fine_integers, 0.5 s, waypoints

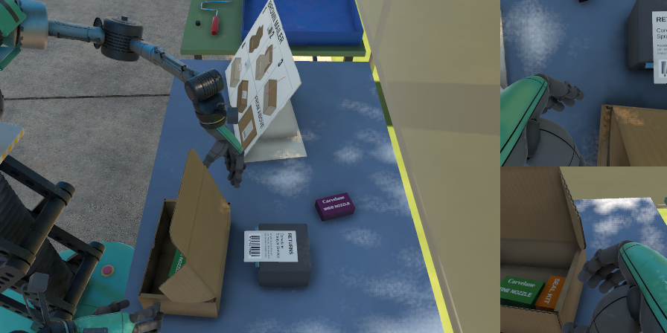R 475 -196 95, 12 68 -72, 99 -1 16, 50, tips 15 14 124, 21 79 125, 4 79 125, -13 80 122, -27 82 109. L 552 109 132, -25 -58 -77, -67 -47 57, 96, tips 15 10 124, 21 -104 125, 4 -105 125, -13 -105 122, -28 -103 103. Base. Camera 746 -467 876, -13 64 -76, 98 20 0
47454,-19608,9472,-17767,-18736,-8683,5020,1476,1389,12382,2075,7895,12526,388,7923,12512,-1302,7972,12156,-2705,8188,10919,55186,10850,13239,22344,-10173,232,9600,1459,1007,12365,2136,-10406,12477,384,-10451,12516,-1293,-10463,12164,-2788,-10340,10278,0,0,0

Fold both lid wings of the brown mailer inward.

53552,-18345,5901,-15813,-16745,-8190,4997,1466,1424,12379,2070,7929,12480,391,7929,12508,-1300,7977,12152,-2710,8203,10918,55330,10959,13160,22349,-10166,241,9590,1513,1047,12378,2129,-10387,12482,383,-10443,12514,-1288,-10483,12159,-2805,-10332,10244,-6,3,3
